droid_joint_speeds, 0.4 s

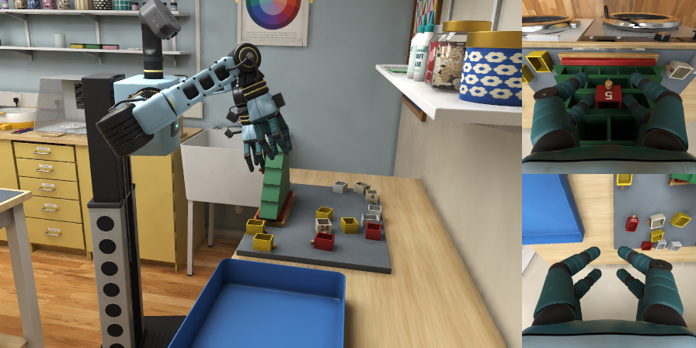R joints 130 93 -100 117 85 -99 -50, 424 -441 1180, 40 -12 -91, 30 95 0, 22, tips 18 -19 131, 19 20 131, -19 19 131, -19 -19 131. L joints 104 1 -96 96 90 -81 -9, 396 -106 1049, 22 -5 -97, 25 97 1, 55, tips 19 36 131, 19 -35 131, -19 -30 133, -19 29 133. Torso joints 743. Base. Camera 322 -1400 1417, 6 95 -30, 100 -5 2

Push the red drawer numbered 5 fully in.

[0.00, 0.00, 0.00, 0.00, 0.00, 0.00, 0.00, 0.80, 0.000, 0.000, 0.000, 0.000, 0.000, 0.000, 0.000, 0.000, 0.000, 0.000, 0.000, 0.000, 0.01, 0.02, 0.00, 0.06, 0.00, 0.00, 0.05, 0.55, 0.000, -0.003, 0.000, 0.000, 0.000, 0.000, 0.000, -0.007, -0.005, 0.000, 0.010, -0.005, 0.000, 0.000, 0.000, 0.000]
